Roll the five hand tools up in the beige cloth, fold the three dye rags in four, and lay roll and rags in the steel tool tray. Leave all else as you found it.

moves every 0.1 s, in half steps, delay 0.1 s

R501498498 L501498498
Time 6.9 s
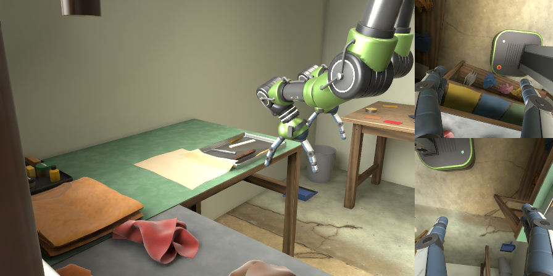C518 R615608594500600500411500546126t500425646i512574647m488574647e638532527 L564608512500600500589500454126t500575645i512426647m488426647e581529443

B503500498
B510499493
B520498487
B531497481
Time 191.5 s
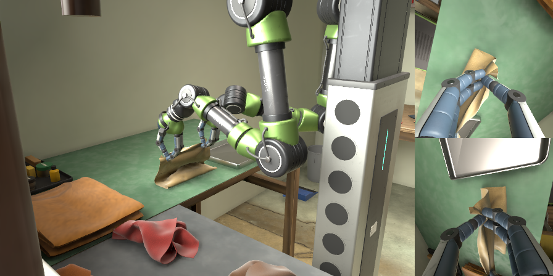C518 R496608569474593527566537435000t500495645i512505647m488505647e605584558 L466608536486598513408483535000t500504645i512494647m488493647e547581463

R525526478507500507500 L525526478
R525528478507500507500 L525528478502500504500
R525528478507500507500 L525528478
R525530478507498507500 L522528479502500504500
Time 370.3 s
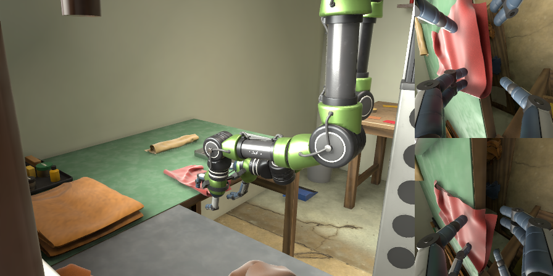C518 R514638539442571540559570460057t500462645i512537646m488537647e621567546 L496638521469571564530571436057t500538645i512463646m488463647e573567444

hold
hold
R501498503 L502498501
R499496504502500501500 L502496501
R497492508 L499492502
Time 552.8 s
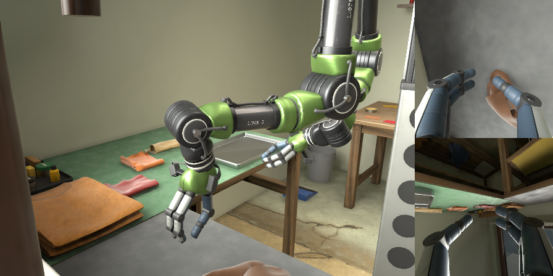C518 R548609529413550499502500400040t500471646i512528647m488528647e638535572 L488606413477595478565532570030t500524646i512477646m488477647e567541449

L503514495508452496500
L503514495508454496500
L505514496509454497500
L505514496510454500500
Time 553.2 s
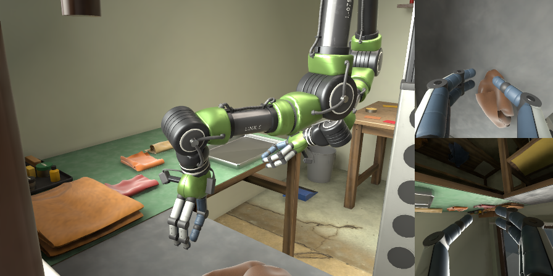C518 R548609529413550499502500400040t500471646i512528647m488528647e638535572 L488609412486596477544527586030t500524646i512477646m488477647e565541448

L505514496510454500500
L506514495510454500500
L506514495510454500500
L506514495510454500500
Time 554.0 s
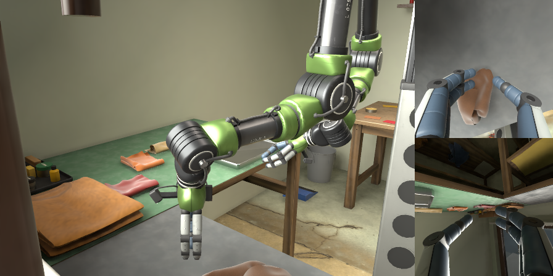C518 R548609529413550499502500400040t500471646i512528647m488528647e638535572 L490614411498599483494516598030t500524646i512477646m488477647e564541447

L508514496510454500500
L506514495509454501500
L505516496509454501500
L505514496508454503500
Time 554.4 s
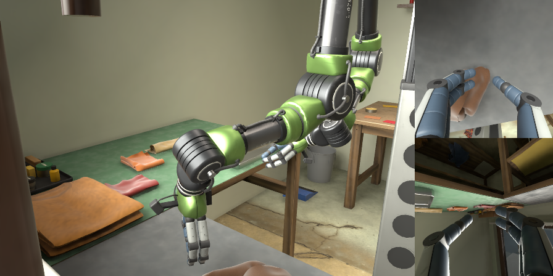C518 R548609529413550499502500400040t500471646i512528647m488528647e638535572 L491616410502599489468511594030t500524646i512477646m488477647e565541448

L508516496505454503500
L509514497505452503500
L508516498502452504500
L507514497502452504500
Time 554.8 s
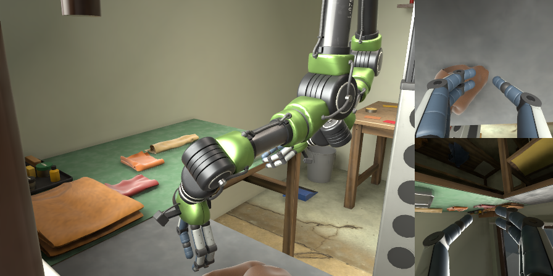C518 R548609529413550499502500400040t500471646i512528647m488528647e638535572 L492619410503600494444507583030t500524646i512477646m488477647e567541449

L507516497502454504500
L508516496504454505500
L507516497504454505500
L507514497504454505500
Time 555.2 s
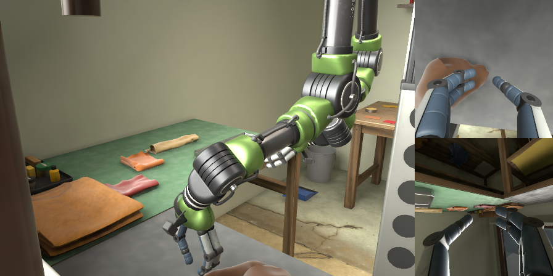C518 R548609529413550499502500400040t500471646i512528647m488528647e638535572 L493622410503600497424504565030t500524646i512477646m488477647e570541451

L507514497502454504500
L508518496502454504500
L507526497502456504500
L506532499501462503500
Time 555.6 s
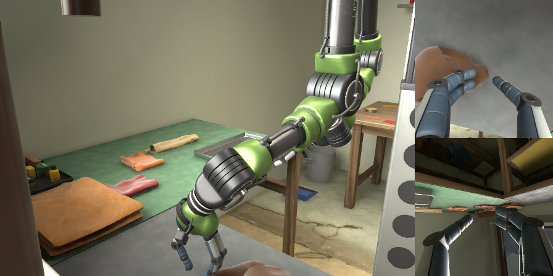C518 R548609529413550499501500400040t500471646i512528647m488528647e638535572 L494625409501600499409501543030t500524646i512477646m488477647e572540453

L504532501502470501500
L503526499500480500500
L501516498
hold
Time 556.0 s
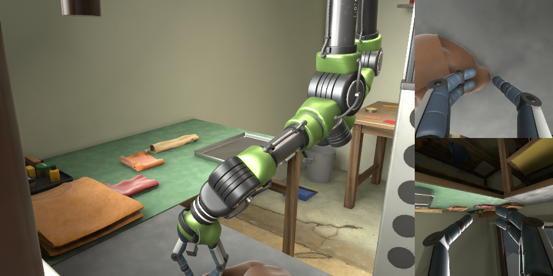C518 R548609529413550499502500400040t500471646i512528647m488528647e638535572 L494630409500600500403500525030t500524646i512477646m488477647e573540454

hold
hold
L502500501
L502502501499500497500
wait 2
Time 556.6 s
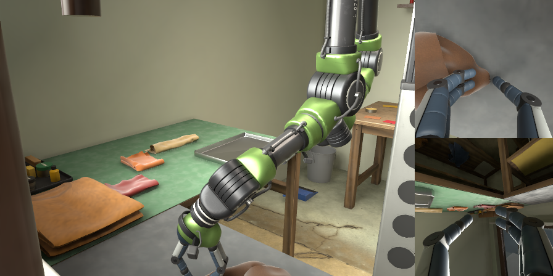C518 R548609529413550499501500400040t500471646i512528647m488528647e638535572 L494631409501600500403501523030t500524646i512477646m488477647e573540454

L500500500
hold
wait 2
L501502498
L501506498
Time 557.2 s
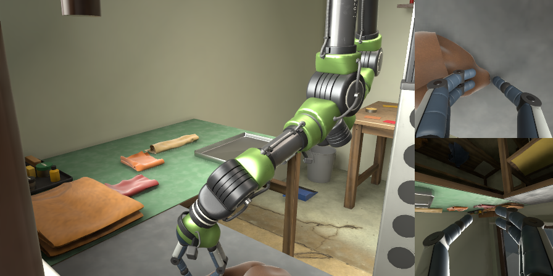C518 R548609529413550499502500400040t500471646i512528647m488528647e638535572 L494631409502600500403502523030t500524646i512477646m488477647e573540454

L501508498
L502508501
hold
hold
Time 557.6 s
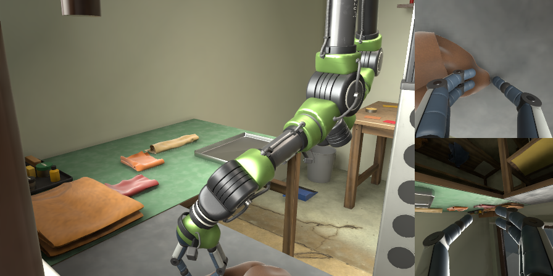C518 R548609529413550499501500400040t500471646i512528647m488528647e638535571 L494632409501600500403501523030t500524645i512477646m488477646e572540453

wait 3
L503506499t500496500i500504500m500505500
hold
Lt500495500i500504500
Lt500495500i500505500m500501500
L500506500t500495500i500505500
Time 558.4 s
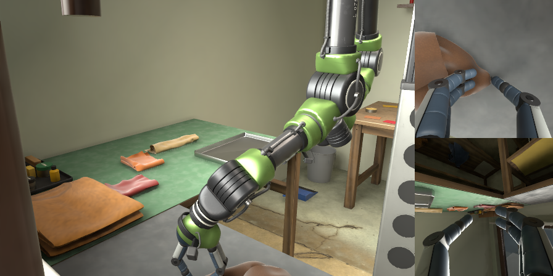C518 R548609529413550499502500400040t500471646i512528647m488528647e638535571 L494631409501600500403501523026t500522646i512479647m488478647e572540453

Lt500495500i500505500
Lt500494500i500501500
Lt500494500
L502506501t500494500
L503506499t500493500
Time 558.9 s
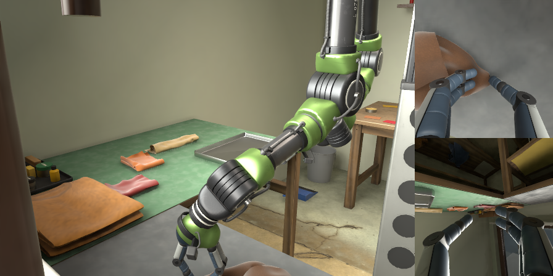C518 R548609529413550499501500400040t500471646i512528647m488528647e638535572 L494631409501600499403501523022t500517646i512479647m488478647e572540453

Lt500493499
Lt500492499
Lt500492499
Lt500493499
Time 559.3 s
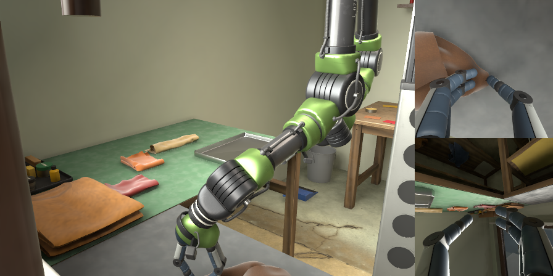C518 R548609529413550499501500400040t500471646i512528647m488528647e638535572 L494631409501600500403501523017t500513646i512480647m488478647e572540453

Lt500493499
Lt500493499
Lt500493500
Lt500496498i500503499m500503499
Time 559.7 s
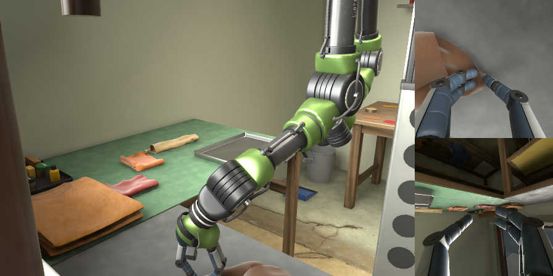C518 R548609529413550499502500400040t500471646i512528647m488528647e638535572 L494631409501600500403501523010t500506646i512481647m488478647e572540453

Lt500490494i500510497m500510497
Lt500483490i500515495m500515495
Lt500485491i500515495m500515495
L502504501
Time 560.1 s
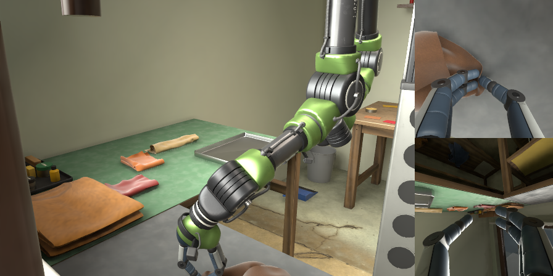C518 R548609529413550499502500400040t500471646i512528647m488528647e638535572 L494632409502600500403502523000t500500643i512484646m488484645e572540453

hold
L502506501
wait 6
L499494502500504500500
L498484503501508503500
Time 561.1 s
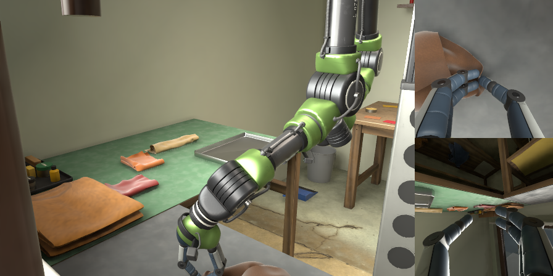C518 R548609529413550499501500400040t500471646i512528647m488528647e638535572 L494632409502600499403502523000t500500643i512484645m488484645e572540453

L494464505501518506500
L490444508500526507500
L489432509500532507500
L487432513497536508500
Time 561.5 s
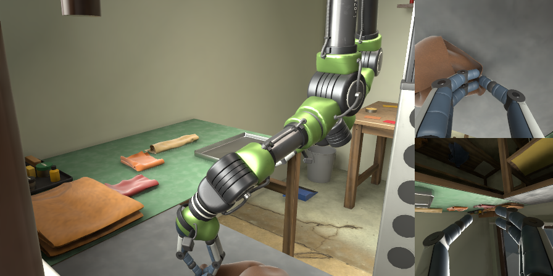C518 R548609529413550499501500400040t500471646i512528647m488528647e638535572 L493626410499600499406499533000t500500643i512484646m488485645e574540454

L486440517496540509500
L484452520493544510500
L482458522493546510500
L482462522493546510500
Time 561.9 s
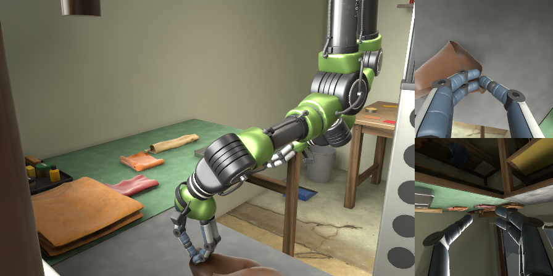C518 R548609529413550499501500400040t500471646i512528647m488528647e638535572 L490616412493600497416496554000t500500643i512484646m488485645e575540455

L484462523493544510500
L484462523490544510500
L484462523490546510500
L482462522493546510500
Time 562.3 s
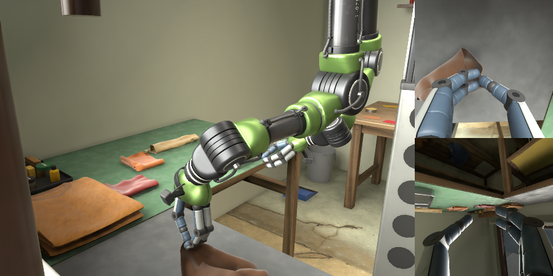C518 R548609529413550499501500400040t500471646i512528647m488528647e638535572 L487610416487599494433495574000t500500643i512484646m488485645e576540455

L482462522493546510500
L482462522493544510500
L484462523490544510500
L484462523490544510500
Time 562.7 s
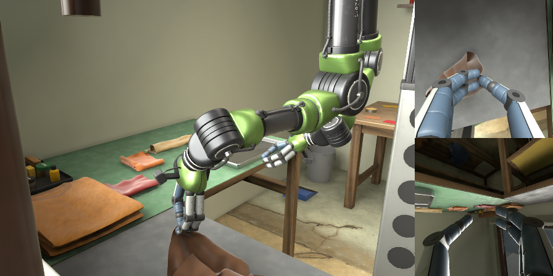C518 R548609529413550499501500400040t500471646i512528647m488528647e638535572 L484604420479598494454496589000t500499643i512485645m488485645e575540455

L487464530490544510500
L488466535489544512500i500509497
L491468542487544513500
L491470545487544513500
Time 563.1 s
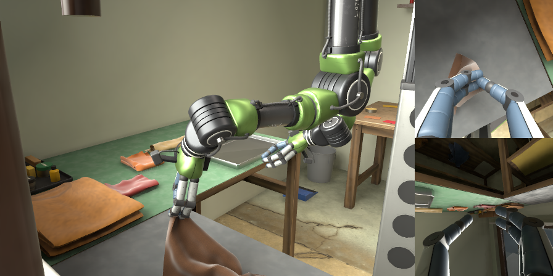C518 R548609529413550499501500400040t500471646i512528647m488528647e638535572 L481598425472596494478499598000t500496641i512490644m488486645e575540454

L491470545487542513500t500491495
L492470543487542513500
L492470543485542514500
L492470543485544514500t500491495
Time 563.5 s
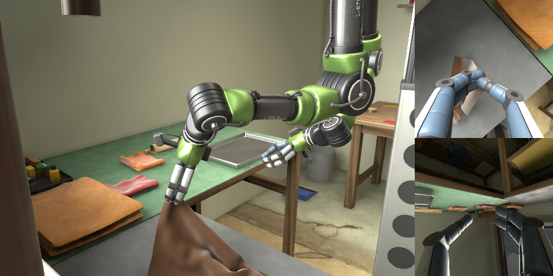C518 R548609529413550499501500400040t500471646i512528647m488528647e638535572 L480593432463593494502507600000t500495641i512490644m488486645e578540454

L491470542485544514500
L491470545487544513500m500510497
L491468545487542513500
L492470543487542513500t500491495
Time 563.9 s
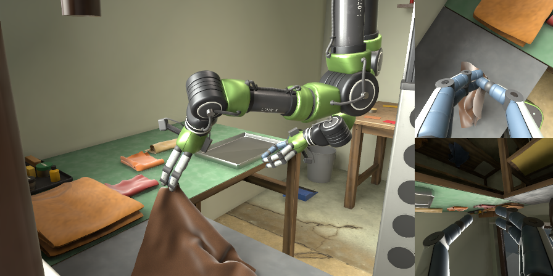C518 R548609529413550499501500400040t500471646i512528647m488528647e638535572 L478588440455589497526517595000t500495641i512490644m488486645e579540453

L492470543485542514500t500490495i500509497m500511496
L494470547485542514500
L500470553484542513500
L508472559483540515500t500490494i500510496
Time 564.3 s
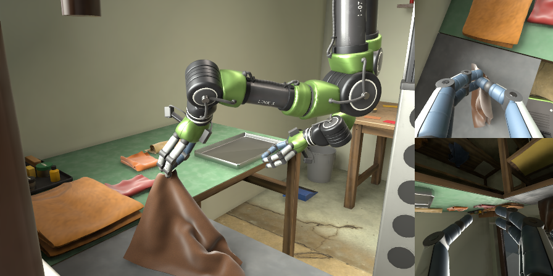C518 R548609529413550499501500400040t500471646i512528647m488528647e638535572 L476583447448585501546527585000t500494641i512490645m488486645e580540452

L513474562483540515500m500512496
L515474563481540516500
L516472565480540515500
L516474565480540515500t500490494i500511496
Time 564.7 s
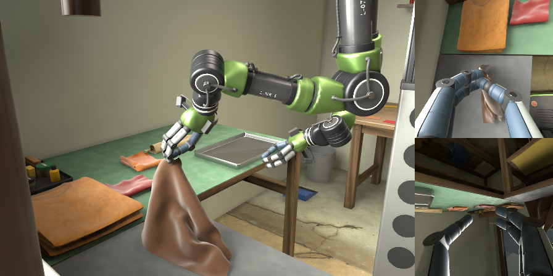C518 R548609529413550499501500400040t500471646i512528647m488528647e638535572 L478579458441581505561540568000t500494641i512490645m488489645e584539451

L516474565480540515500t500490494m500509496
L515476563483540515500
L512482547488528511500t500494495
L507488525494516505500
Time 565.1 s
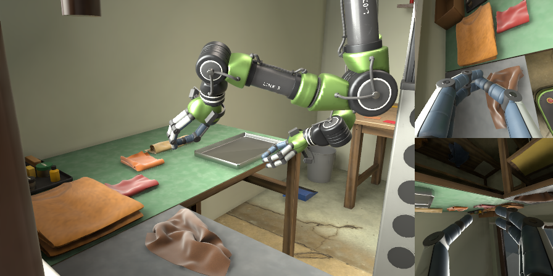C518 R548609529413550499501500400040t500471646i512528647m488528647e638535572 L480574469436576510570553548000t500494641i512490645m488489645e587538447

hold
L502498501
Lt500498499i500504498m500503499
L501500498t500504502i500499500m500498501
L503504492498500499500t500507503i500497501m500496501
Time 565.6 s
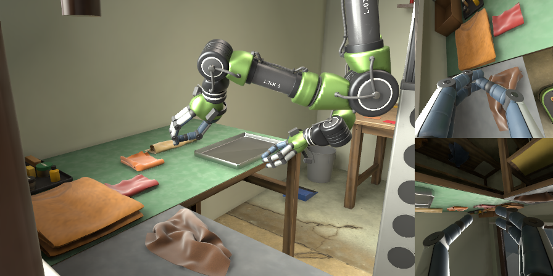C518 R548609529413550499502500400040t500471646i512528647m488528647e638535572 L481573470436576511571554544000t500496641i512491645m488490645e588538446

L505512482497498498500t500518503i500491501m500491501
L507530461492498494500t500522503i500486501m500487501
L510548439490496490500t500523502i500486501m500488501
L514562420485496487500t500515501
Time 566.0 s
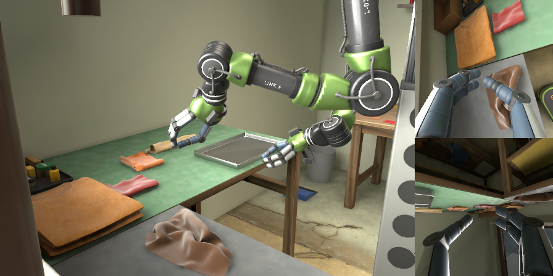C518 R548609529413550499502500400040t500471646i512528647m488528647e638535572 L481575468436577509572554544011t500511644i512483646m488482646e588538447

L517572408483494486500i500496500m500497500
L522574404480494484500
L525576403480494484500
L530574404480494484500
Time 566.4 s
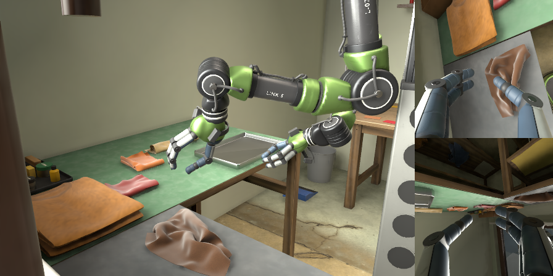C518 R548609529413550499502500400040t500471646i512528647m488528647e638535572 L483587454442582501575552541034t500526645i512475646m488475646e588538450

L536574406480494484500
L539572408480492484500
L538568412480492484500
L534556426483494486500
